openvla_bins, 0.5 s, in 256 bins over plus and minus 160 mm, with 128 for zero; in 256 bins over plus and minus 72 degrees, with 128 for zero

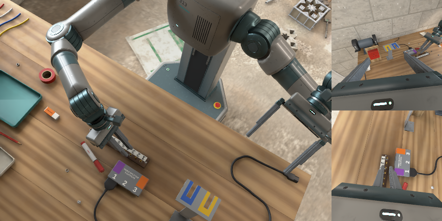R -138 138 1037, 37 60 71, -51 77 -39, 18. L 285 113 817, -69 71 14, -68 -70 21, 128. Base. Camera 1079, 8 -41 -91

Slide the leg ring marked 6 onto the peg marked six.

158 147 130 128 128 129 35 128 128 128 128 128 128 255 128 128 128
